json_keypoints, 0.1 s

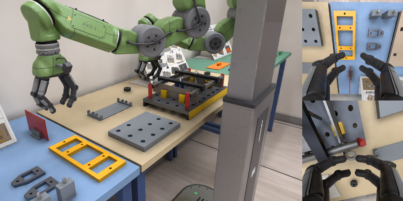R 345 61 978, 2 1 -100, 26 97 1, 19, tips 18 -20 131, 18 15 131, -18 13 130, -18 -12 130. L 254 587 1047, 0 0 -100, 1 100 0, 36, tips 18 26 146, 18 -26 146, -18 -26 146, -18 26 146. Base. Camera -370 920 1322, 58 -72 -38, -78 -63 -1
{"right": {"points": [342.9, 59.6, 1097.6, 339.9, 42.1, 977.3, 349.8, 79.4, 977.8], "thumb": [18.4, -20.1, 131.0], "index": [18.4, 14.6, 131.5], "middle": [-18.4, 12.6, 130.1], "ring": [-18.4, -12.3, 129.9]}, "left": {"points": [253.6, 587.0, 1167.1, 254.0, 614.5, 1047.0, 253.2, 558.6, 1047.2], "thumb": [18.4, 26.0, 146.3], "index": [18.4, -25.9, 146.5], "middle": [-18.4, -25.7, 146.4], "ring": [-18.4, 25.8, 146.4]}, "base": [0.0, 0.0, 0.000]}

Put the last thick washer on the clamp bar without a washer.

{"right": {"points": [296.8, 38.5, 1112.2, 294.3, 27.2, 992.1, 300.3, 49.9, 992.2], "thumb": [18.4, -19.0, 130.1], "index": [18.4, 11.5, 129.8], "middle": [-18.4, 12.0, 129.6], "ring": [-18.4, -13.1, 129.9]}, "left": {"points": [253.5, 586.9, 1167.3, 253.9, 614.6, 1047.2, 253.0, 558.6, 1047.3], "thumb": [18.4, 25.3, 146.3], "index": [18.4, -25.5, 146.4], "middle": [-18.4, -25.4, 146.3], "ring": [-18.4, 25.4, 146.3]}, "base": [-0.1, 0.0, 0.000]}
